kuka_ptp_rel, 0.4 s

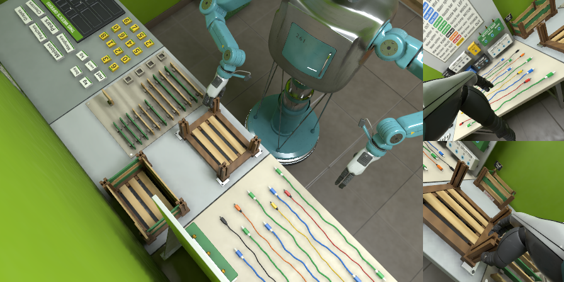R joints 35 44 -54 122 15 -84 67, 445 -198 104, 4 0 -100, 99 -12 4, 37, tips 15 20 124, 24 72 125, 7 72 125. L joints 34 92 -40 127 60 -53 47, 407 389 219, 0 0 -100, -100 0 0, 96, tips 15 12 123, 21 -106 124, 4 -106 125. Torso joints 411. Base. Camera 1031 268 1476, -29 -24 -92, -64 77 0

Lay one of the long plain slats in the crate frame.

R: PTP_REL {A1 2.22, A2 0.73, A3 0.07, A4 1.63, A5 2.31, A6 -2.03, A7 0.14}
R: GRIP(35.5)
R: SET_thumb({thumb_x 0.0, thumb_y 3.0, thumb_z 0.0})
R: SET_index({index_x 0.0, index_y -1.5, index_z 0.0})
R: SET_middle({middle_x -0.5, middle_y -1.7, middle_z 0.0})
L: PTP_REL {A1 -0.05, A2 -0.04, A3 -0.05, A4 -0.03, A5 -0.09, A6 0.05, A7 0.03}
